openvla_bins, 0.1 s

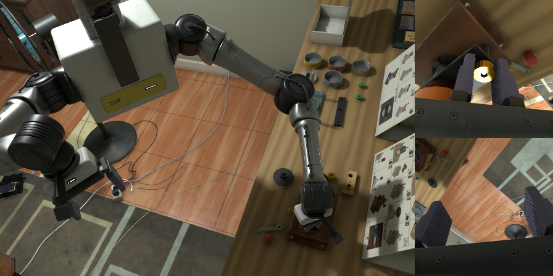R -224 118 735, 38 64 67, -84 54 -4, 94. L 314 261 1108, 14 61 78, -95 32 -8, 24. Camera 1202, -14 -61 -78

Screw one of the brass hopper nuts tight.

128 128 128 128 128 128 255 128 128 128 128 129 129 106
